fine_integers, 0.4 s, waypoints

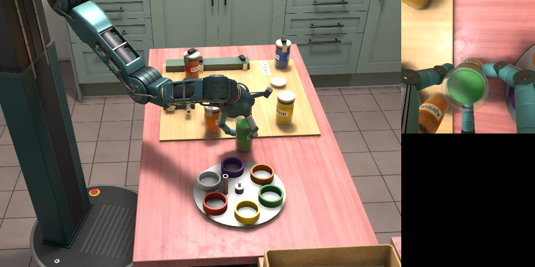R 617 -99 73, 20 20 -96, -21 -95 -25, 47, tips 0 -31 151, 27 16 151, -28 16 152. Base. Camera 757 -1255 962, -18 77 -61, 98 22 -2
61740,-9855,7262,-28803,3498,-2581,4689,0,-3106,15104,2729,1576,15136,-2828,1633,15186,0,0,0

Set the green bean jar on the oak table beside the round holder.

61744,-9876,6540,-28830,3510,-2511,3214,0,-811,14117,-368,77,13536,370,-166,13388,-10,0,-2
